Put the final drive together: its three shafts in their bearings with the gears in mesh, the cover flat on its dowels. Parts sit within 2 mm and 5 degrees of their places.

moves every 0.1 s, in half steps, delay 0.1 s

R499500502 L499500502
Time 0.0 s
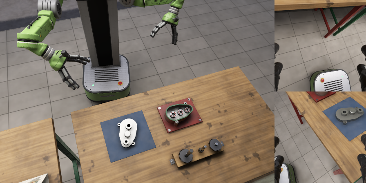C559 R443696392573567486477504403126t518426647i518574647m482574647r482426647e397672476 L552717475471575440406467505126t518574647i518426647m482426647r482574647e496686529

B500502498
B499506491
B498512482
L503502503 B497518474
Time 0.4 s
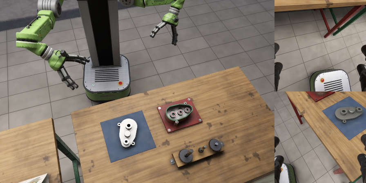C559 R441696392573567485476504403126t518426647i518574647m482574647r482426647e398672476 L551717473470575441406467507126t518574647i518426647m482426647r482574647e497686529

B496524466
B495529457
R503500503 B494535449
B494540442
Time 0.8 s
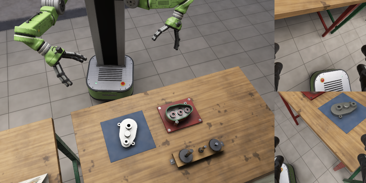C559 R435696396570567477465504406126t518426647i518574647m482574647r482426647e400672483 L554717465464575444407467517126t518574647i518426647m482426647r482574647e505686526

B494544436
B494547430
B494551425
B493554421
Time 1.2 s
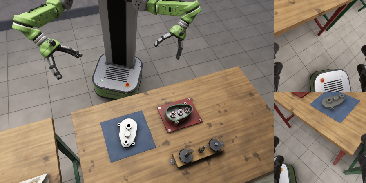C559 R426696404565567464448504415126t518426647i518574647m482574647r482426647e408672496 L555717449454575452412467535126t518574647i518426647m482426647r482574647e518686519

B493556419
B493557417
B493558415
B493558414
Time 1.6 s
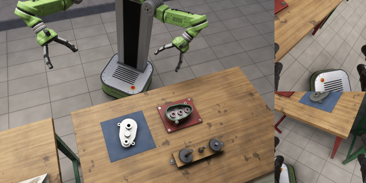C559 R417696417554567449429504430126t518426647i518574647m482574647r482426647e421672510 L553717429443575465423467555126t518574647i518426647m482426647r482574647e533686507

B493557416
B493557418
B493555421
B494552425
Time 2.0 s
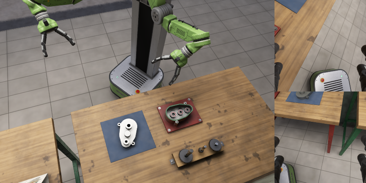C559 R410696432540567438414504449126t518426647i518574647m482574647r482426647e437672522 L545717411437575480438467572126t518574647i518426647m482426647r482574647e546686490

B494548429
B494544434
B494541440
B495536447
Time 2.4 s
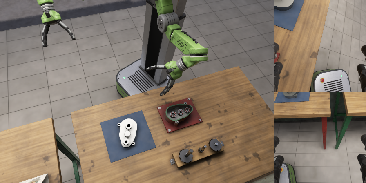C559 R408696445526567431405504468126t518426647i518574647m482574647r482426647e453672528 L536717396434575493454467583126t518574647i518426647m482426647r482574647e552686474

B495531455
B496525462
B496520471
B497514480
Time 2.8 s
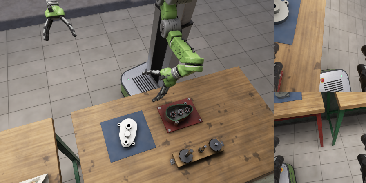C559 R408696453517567428402504480126t518426647i518574647m482574647r482426647e464672530 L529717389433575502465467588126t518574647i518426647m482426647r482574647e555686463

B498508489
hold
hold
hold
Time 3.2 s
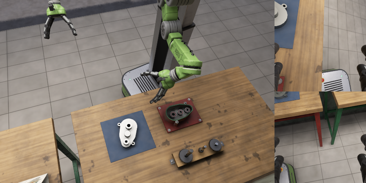C559 R408696455515567428402504483126t518426647i518574647m482574647r482426647e467672530 L527717387433575503468467589126t518574647i518426647m482426647r482574647e555686460

hold
hold
L507500495500498500500t500498500i500502500m500502500r500498500
L511498486498494499500t500492500i500508500m500508500r500492500
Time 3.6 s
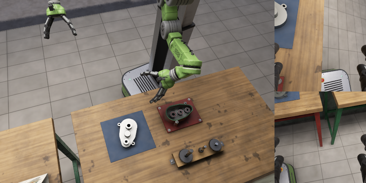C559 R408696455515567428402504483126t518426647i518574647m482574647r482426647e467672530 L527717387433575503468467589126t518574647i518426647m482426647r482574647e555686460

L519496474495486496500t500488500i500512500m500512500r500488500
Re500498500 L526496462494480495500t500489500i500511500m500511500r500489500e503518487
L533496450494476495500t500492500i500511500m500511500r500489500
L538494444492474494500t500494500i500511500m500511500r500489500
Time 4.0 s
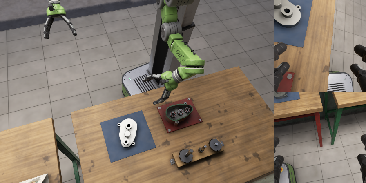C559 R408696455515567428402504483126t518426647i518574647m482574647r482426647e467672530 L531716381436576494457471586106t518561647i518439647m482439647r482561647e556687458

L540494442492472494500t500495500i500511500m500511500r500489500
L540494442489470494500t500495500i500511500m500511500r500489500
L541494440489470494500t500493500i500511500m500511500r500489500
L541494440489470494500t500492500i500510500m500510500r500490500
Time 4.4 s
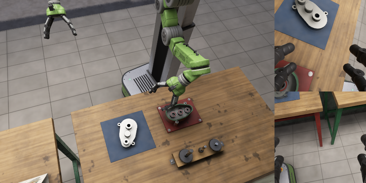C559 R408696455515567428402504483126t518426647i518574647m482574647r482426647e467671530 L540715367442578477440477577086t518554647i518452647m482452647r482548647e557690453

L538494441489470494500t500491500i500505500m500505500r500495500
L538494441489470494500t500491500i500504500m500504500r500496500
L541494440488472496500t500496500i500501500m500501500r500499500
L541494440488472496500t500494500i500516498m500516498r500484498
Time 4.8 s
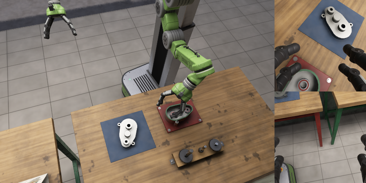C559 R408696455515567428402504483126t518426647i518574647m482574647r482426647e467671530 L548714354451578461424484563067t518543647i518460647m482460647r482540647e559692449

L538494441488470496500t500499500i500501500m500501500r500499500
L537494442488470496500t500494499i500506499m500506499r500494499
L538494441488470496500t500499500i500493501m500493501r500507501
L538494441487470494500i500495500m500495500r500505500
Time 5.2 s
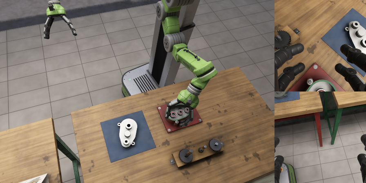C559 R408696455515567428402504483126t518426647i518574647m482574647r482426647e467671530 L556712341463576446412491547056t518538647i518466646m482466646r482534646e560693444

L538496441485470496500t500501500
L538496441487470497500i500498500m500498500r500502500
L538494441487470497500
L537494442487470497500
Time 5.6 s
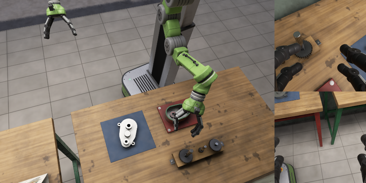C559 R408696455515567428402504483126t518426647i518574647m482574647r482426647e467671530 L565711327477571434404496528062t518539647i518461647m482461647r482539647e561694439

L533496447487474497500
L530496454490478497500
L521498468491482498500
L512498482494488498500
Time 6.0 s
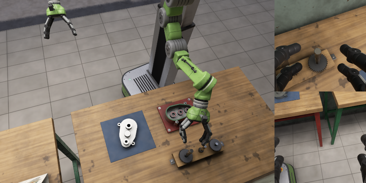C559 R408696455515567428402504483126t518426647i518574647m482574647r482426647e467671530 L572710316491567426401499512062t518539647i518461647m482461647r482539647e562694434

L505500494
L501500498
hold
hold
hold
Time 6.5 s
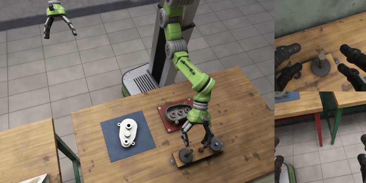C559 R408696455515567428402504483126t518426647i518574647m482574647r482426647e467671530 L573710314494565424400500508062t518539647i518461647m482461647r482539647e561694433

hold
L502500504
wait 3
L500504497t500494500i500506500m500506500r500494500
L497512495t500489500i500511500m500511500r500489500
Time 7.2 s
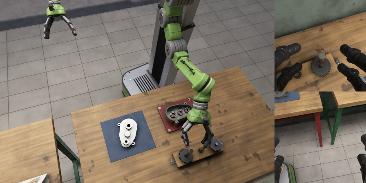C559 R408696455515567428402504483126t518426647i518574647m482574647r482426647e467671530 L573710315494565424400500508062t518539647i518461647m482461647r482539647e561695433

L495526493t500488500i500512500m500512500r500488500
L495540493t500489500i500512500m500512500r500488500
L498550496499500502500t500493499i500510498m500510498r500490498
L500560500t500499500i500502500m500502500r500498500
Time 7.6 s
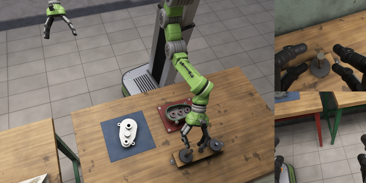C559 R408696455515567428402504483126t518426647i518574647m482574647r482426647e467671530 L572715313494565425400500508037t518526647i518473647m482473647r482527647e561696433

L502564501t500497499i500505499m500505499r500495499
L499562502t500489497i500514496m500514496r500486496
L500552503t500497499i500504499m500504499r500496499
L502542501t500494498i500510497m500510497r500490497
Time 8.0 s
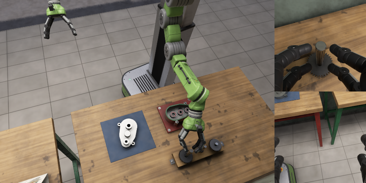C559 R408696455515567428402504483126t518426647i518574647m482574647r482426647e467671530 L572728313494565424400500508022t518519645i518482645m482482645r482518645e561699435

L502528501t500501503i500494503m500498503r500502503
L500516503t500500502m500500502r500500502
L500506503t500505502m500500503r500500503
Lm500503501r500497501
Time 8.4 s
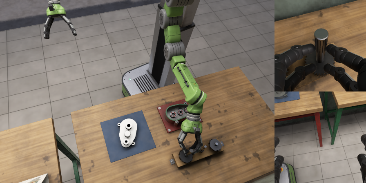C559 R408696455515567428402504483126t518426647i518574647m482574647r482426647e467671530 L572734313494565424400500508019t518517646i518482646m482485646r482515646e560701435

Lm500504500r500496500
Lm500506500r500494500
Lm500505500r500495500
Lm500505500r500495500
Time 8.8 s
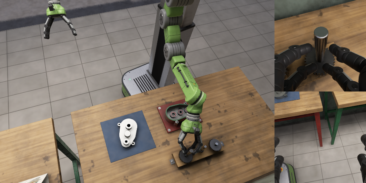C559 R408696455515567428402504483126t518426647i518574647m482574647r482426647e467671530 L572734313494565424400500508026t518521647i518480647m482488647r482512647e560701435

Lt500498499i500503499m500503499r500497499
Lt500488496i500517494m500515493r500485493
Lt500497500i500503500m500503500r500497500
Lt500497501
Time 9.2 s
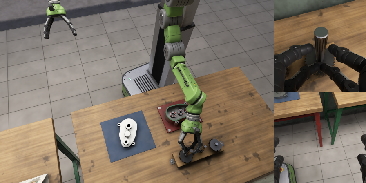C559 R408696455515567428402504483126t518426647i518574647m482574647r482426647e467671530 L572734313494565424400500508017t518517646i518484645m482494646r482506646e560701435

Lt500496499i500507498m500510496r500490496
Lt500486494i500522490m500523486r500477486
Lt500477488i500535481m500536476r500465476
Li500532482m500534477
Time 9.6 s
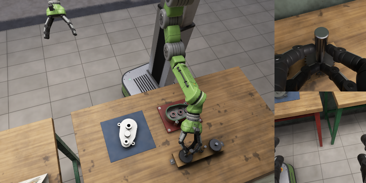C559 R408696455515567428402504483126t518426647i518574647m482574647r482426647e467671530 L572734313494565424400500508012t518514646i518486646m482495646r482505646e560701435

hold
L502496501
L502490501
L500476503
L501460506
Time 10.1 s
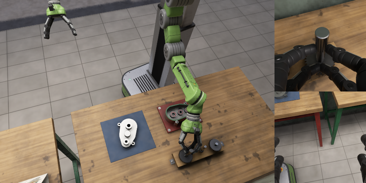C559 R408696455515567428402504483126t518426647i518574647m482574647r482426647e467671530 L572734313494565425400500508010t518514645i518488645m482495646r482505646e560701435

L496450520
L494448542
L489452564
L487462582
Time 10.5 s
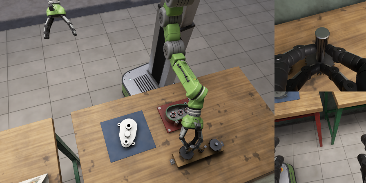C559 R408696455515567428402504483126t518426647i518574647m482574647r482426647e467671530 L571726317494565424400500508010t518514645i518488645m482495646r482505646e560699438

L482470594
L483472600
L482474601
L483476600
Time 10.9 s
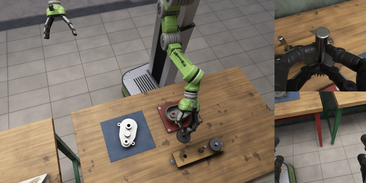C559 R408696455515567428402504483126t518426647i518574647m482574647r482426647e467671530 L568719335494565424400500508010t518514645i518488645m482495646r482505646e556700455

L483476600
L484478598
L485488588
L486504574
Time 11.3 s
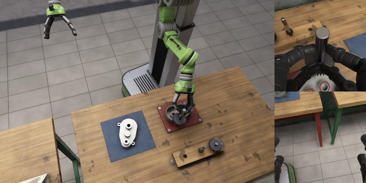C559 R408696455515567428402504483126t518426647i518574647m482574647r482426647e467671530 L564714356494565424400500508010t518514645i518488645m482495646r482505646e552697475

L491524549
L496540530
L500542513
L501536506
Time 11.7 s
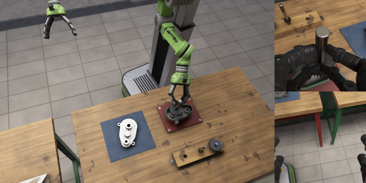C559 R408696455515567428402504483126t518426647i518574647m482574647r482426647e467671530 L562719367494565424400500508010t518514645i518488645m482495646r482505646e549695488

L500524503
L500512503
L502504501
hold
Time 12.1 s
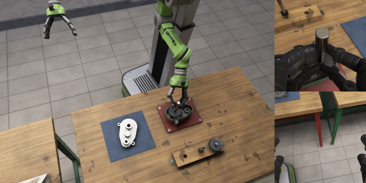C559 R408696455515567428402504483126t518426647i518574647m482574647r482426647e467671530 L561724367494565424400500508010t518514645i518488645m482495646r482505646e549696489

hold
hold
hold
L499502502
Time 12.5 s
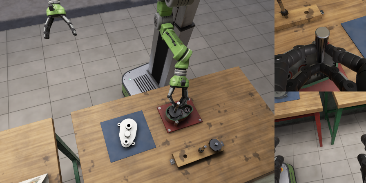C559 R408696455515567428402504483126t518426647i518574647m482574647r482426647e467671530 L562725367494565424400500508010t518514645i518488645m482495646r482505646e549696489

Re500498500 L500506500e503510500
L502508501
L503506503
L502506501
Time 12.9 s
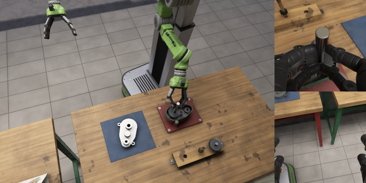C559 R408696455516567428402504483126t518426647i518574647m482574647r482426647e467671530 L561726367494565424400500508010t518514645i518488645m482495646r482505646e549697489

L500508503
L500508503
L502508501
L502508501
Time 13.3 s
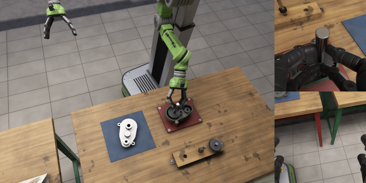C559 R408696455515567428402504483126t518426647i518574647m482574647r482426647e467671530 L561728367494565424400500508010t518514645i518488645m482495646r482505646e549697489

L502508501
L500508503
hold
L502502501
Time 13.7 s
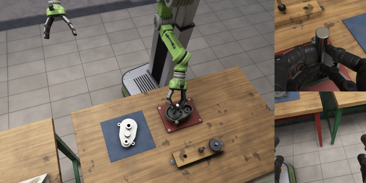C559 R408696455515567428402504483126t518426647i518574647m482574647r482426647e467671530 L561730367494565424400500508010t518514645i518488645m482495646r482505646e549698489

L502500501
hold
hold
Lt500488495i500516493m500518490r500481490
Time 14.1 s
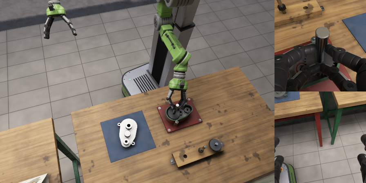C559 R408696455515567428402504483126t518426647i518574647m482574647r482426647e467671530 L561730367494565424400500508011t518514646i518487646m482495646r482505646e549698489

Lt500501500i500501500m500501500r500499500
Li500499500m500499500r500501500
Lt500501500i500499500m500499500r500501500
Lt500501499i500499499m500499499r500501499
Lt500502499i500498499m500498499r500502499
Lt500509500i500491500m500488500r500512500
Lt500508501i500489501m500486500r500514500
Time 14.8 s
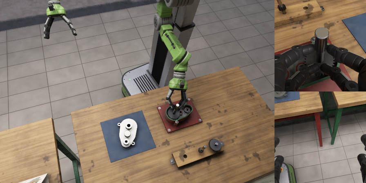C559 R408696455515567428402504483126t518426647i518574647m482574647r482426647e467671530 L561730367494565424400500508018t518517645i518484645m482492646r482508646e549698489

Lt500505501i500492501
Li500497501m500493500r500507500e502488501
L500494500t500506500i500495500m500490500r500509500
Re500494500 L501486498t500511500i500490500m500487500r500513500e503500497
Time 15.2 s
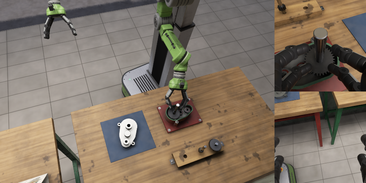C559 R408696455515567428402504483126t518426647i518574647m482574647r482426647e467671530 L561730367494565424400500508034t518524646i518475647m482478646r482522646e549697489

L501472496t500516500i500485500m500483500r500517500
L500458487500498500500m500487500r500514500
L498452470
L500452453
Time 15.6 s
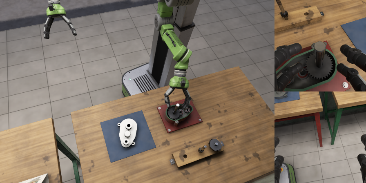C559 R408696455515567427402504483126t518426647i518574647m482574647r482426647e467670530 L561723365494565424400500507064t518540646i518461647m482461646r482539646e550697488

L501456439503502500500
L506466433506506499500
L518482437508510499500
L530496447514516499500
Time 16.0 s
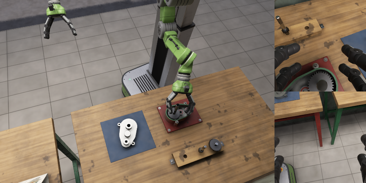C559 R408696455515567428402504483126t518426647i518574647m482574647r482426647e467670530 L562715352493567426401500510066t518541646i518460647m482460646r482541646e553697473

L543508457521520496500
L553514463525524495500
L558520467526526493500
L558520467526528493500
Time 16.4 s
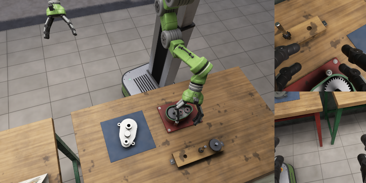C559 R408696455515567428402504483126t518426647i518574647m482574647r482426647e467670530 L571717343484578439403500525066t518541646i518460646m482460646r482541646e557695453

L557522469526528490500
L555522467524526489500
L555522467526526487500
L555522467524526486500
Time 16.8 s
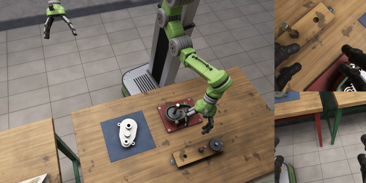C559 R408696455515567428402504483126t518426647i518574647m482574647r482426647e467670530 L582723337479589459410500544066t518541646i518460646m482460646r482541646e566689434

L557522469523526485500
L555522467521526484500
L555520467521526481500
L552520468521526481500
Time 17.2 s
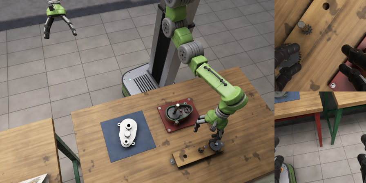C559 R408696455515567428402504483126t518426647i518574647m482574647r482426647e467670530 L594728330482596479421499561066t518541646i518460646m482460646r482541646e574680416

L552522468519526480500
L552524468516526480500
L546524473514522480500
L535522479510518482500
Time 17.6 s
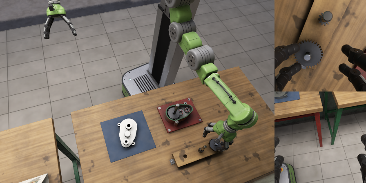C559 R408696455515567428402504483126t518426647i518574647m482574647r482426647e467670530 L604732325491599494433498574066t518541646i518459646m482460646r482541646e580671400

L521518486504512488500
L511514493501506493500
hold
hold
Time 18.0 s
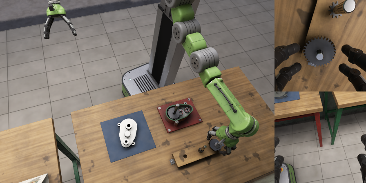C559 R408696455515567428402504483126t518426647i518574647m482574647r482426647e467670530 L609736321499600501440499580066t518541646i518459646m482460646r482541646e582667393

L502500501
hold
hold
L502506501
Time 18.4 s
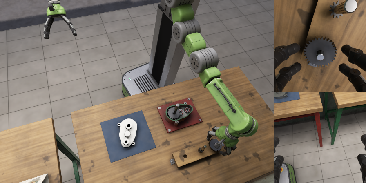C559 R408696455515567428402504483126t518426647i518574647m482574647r482426647e467670530 L609736321500600500440500580066t518541646i518459647m482460646r482541646e582668393

L502512501
L500520503
L499524502t500498500i500502500m500502500r500498500
L499520502t500492500i500508500m500508500r500492500
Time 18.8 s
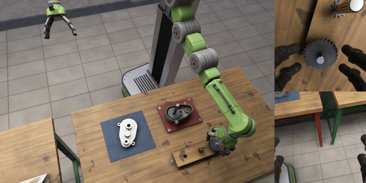C559 R408696455515567428402504483126t518426647i518574647m482574647r482426647e467670530 L610740321500600500440500580066t518541646i518460647m482460646r482541646e582668393

L502512501t500488500i500512500m500512500r500488500
Lt500492500i500507500m500507500r500492500
Lt500494499i500510498m500510498r500491498
Lt500485496i500523494m500522494r500478494
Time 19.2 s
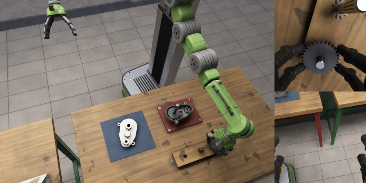C559 R408696455515567428402504483126t518426647i518574647m482574647r482426647e467670530 L610742321500600500440500580051t518533646i518467647m482467647r482533647e582669392

Lt500476492i500535487m500535487r500466487
Lt500476492i500535487m500535487r500465487
Lm500533488r500466488
Lm500533488
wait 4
L500498503
hold
hold
L500492503
L500486503
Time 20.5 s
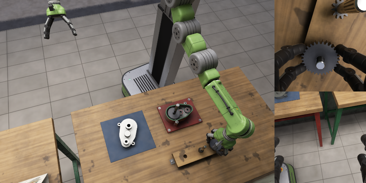C559 R408696455515567428402504483126t518426647i518574647m482574647r482426647e467670530 L610742321500600500440500580046t519531645i518469646m482469646r482531646e582669393

L499472504
L495460509
L483452524
L470452543
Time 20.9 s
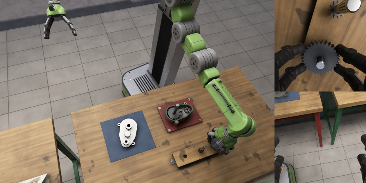C559 R408696455515567428402504483126t518426647i518574647m482574647r482426647e467670530 L609737322500600500440500580046t519531645i518469646m482469646r482531646e581669394

L455462564
L444472581
L437480590
L433480592
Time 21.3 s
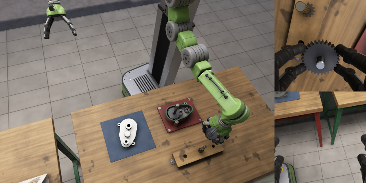C559 R408696455515567428402504483126t518426647i518574647m482574647r482426647e467670530 L602730331500600499440501580046t519531645i518469646m482469646r482531646e574675407

L433482592
L433484592
L435488589
L439494582
